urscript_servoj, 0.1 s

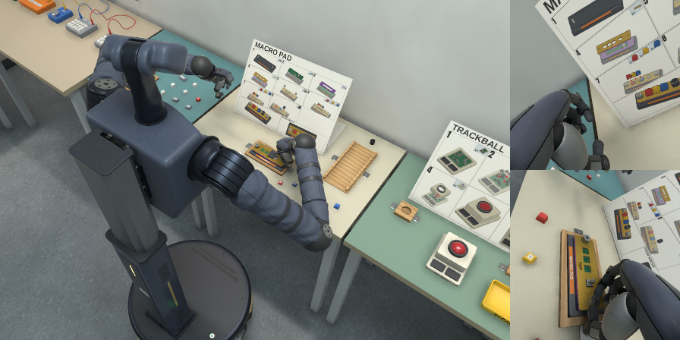R joints 20 44 -35 113 58 -65 -17, 451 -154 20, 0 0 -100, 53 85 -1, 6, tips 17 31 106, 18 61 107, 7 44 74, -10 40 66, -21 39 60. L joints 71 50 -84 116 39 -79 79, 537 189 113, 0 0 -100, -99 -15 0, 17, tips 17 -24 106, 17 -70 108, 6 -43 74, -10 -40 66, -21 -39 59. Torso joints 698. Base. Camera -413 -671 1236, 50 37 -78, 59 -80 -1
servoj([0.3545, 0.7602, -0.6193, 1.9770, 1.0142, -1.1403, -0.2992]) # right
rq_move(238) # right
set_thumb([0.017, 0.031, 0.106]) # right
set_index([0.018, 0.061, 0.107]) # right
set_middle([0.007, 0.044, 0.074]) # right
set_ring([-0.010, 0.040, 0.066]) # right
set_little([-0.021, 0.039, 0.060]) # right
servoj([1.2413, 0.8674, -1.4718, 2.0254, 0.6748, -1.3716, 1.3810]) # left
rq_move(209) # left
set_thumb([0.017, -0.024, 0.106]) # left
set_index([0.017, -0.070, 0.108]) # left
set_middle([0.006, -0.043, 0.074]) # left
set_ring([-0.010, -0.040, 0.066]) # left
set_little([-0.021, -0.039, 0.059]) # left
set_torso([0.698])
set_base([0.000, 0.000, 0.0000])

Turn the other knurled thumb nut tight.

servoj([0.2034, 0.6455, -0.5235, 2.1095, 0.5649, -1.2464, 0.2102]) # right
rq_move(255) # right
set_thumb([0.020, 0.045, 0.099]) # right
set_index([0.021, 0.049, 0.100]) # right
set_middle([0.007, 0.044, 0.072]) # right
set_ring([-0.010, 0.040, 0.064]) # right
set_little([-0.021, 0.039, 0.058]) # right
servoj([1.2417, 0.8697, -1.4711, 2.0260, 0.6764, -1.3704, 1.3798]) # left
set_thumb([0.018, -0.024, 0.106]) # left
set_base([0.000, 0.000, 0.0002])
